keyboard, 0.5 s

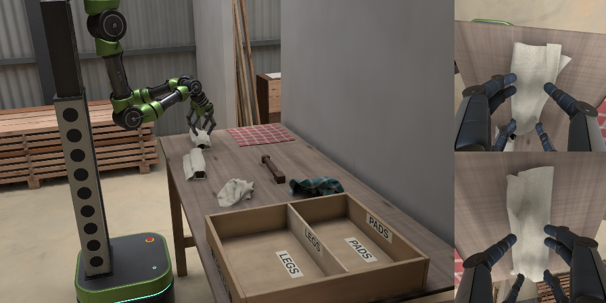R -148 623 1956, -15 99 6, -96 -13 -27, 44, tips 0 -31 146, 12 30 147, -12 30 146. L -177 624 2068, -10 99 -12, 96 13 25, 44, tips 0 31 145, 12 -30 147, -12 -30 147. Base. Camera 685, -2 35 94, 100 4 0

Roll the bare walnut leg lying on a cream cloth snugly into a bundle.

R> a10 f1 s1 x1 L> a8 f2 s2 k1 x1
